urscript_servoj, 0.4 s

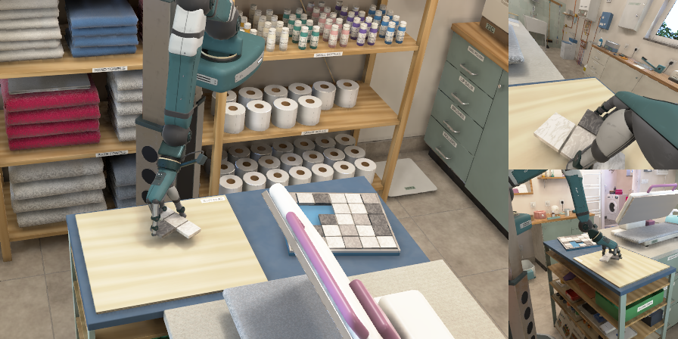R joints 78 53 116 -31 34, 200 -525 915, 36 -10 -93, -25 -97 1, 62, tips 17 -5 125, 15 99 126, 7 45 62. Torso joints 784. Base. Camera 907 -1768 2099, -30 77 -57, 90 42 10
servoj([1.3670, 0.9231, 2.0212, -0.5461, 0.5868])
rq_move(89)
set_thumb([0.017, -0.005, 0.125])
set_index([0.015, 0.099, 0.126])
set_middle([0.007, 0.045, 0.062])
set_torso([0.784])
set_base([0.000, 0.000, 0.0000])

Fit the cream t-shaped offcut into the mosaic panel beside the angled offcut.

servoj([1.1592, 0.8876, 2.1647, -0.6495, 0.5964])
rq_move(129)
set_thumb([0.018, 0.034, 0.125])
set_index([0.017, 0.060, 0.127])
set_middle([0.007, 0.045, 0.063])
